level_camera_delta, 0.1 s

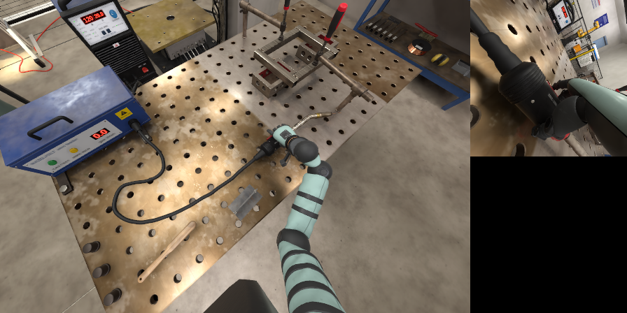R 220 674 344, 31 91 28, -61 -3 79, 69, tips 24 19 127, 28 124 115, 5 84 130, -14 85 125, -38 95 107. Camera 718, 0 93 36, 100 0 0

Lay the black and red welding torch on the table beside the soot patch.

R502511501498501503485t496520497i500500500m500489498r501488499l499502500
